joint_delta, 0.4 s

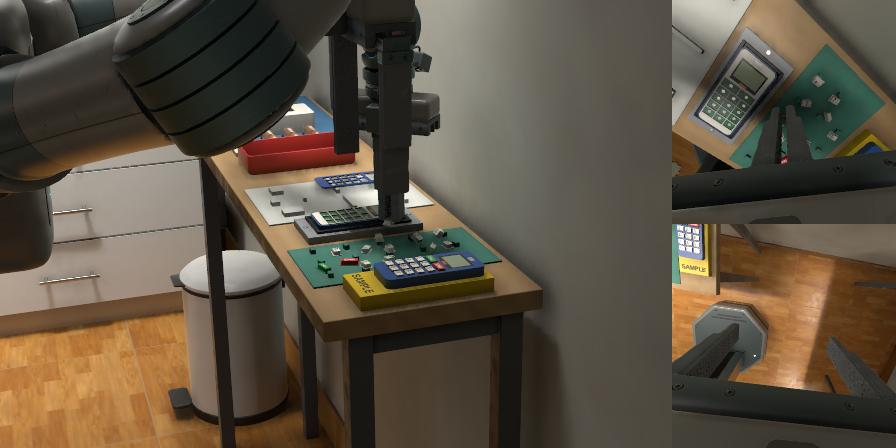R joints 131 67 -100 124 -61 104 -121, 417 -363 254, 0 0 -100, 0 -100 0, 128. L joints 97 24 -98 100 -85 83 -57, 591 63 43, 0 0 -100, 73 -68 0, 8. Torso joints 600. Camera 93 -1325 555, 27 90 -34, 95 -30 -3

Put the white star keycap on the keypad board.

L512577492599499497737498
